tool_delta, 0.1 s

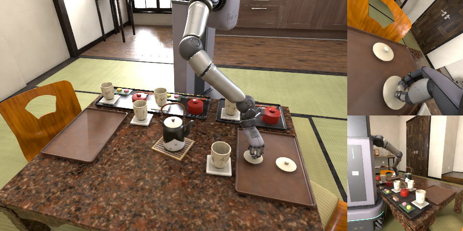R 300 631 609, 1 100 0, 26 0 -97, 11, tips 13 26 105, 20 50 106, 5 49 105, -9 34 52. Base. Camera 996, -2 58 81, 100 3 0

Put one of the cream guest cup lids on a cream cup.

R483466466500500507489t501509498i499496499m500495498r500500499 B500500500
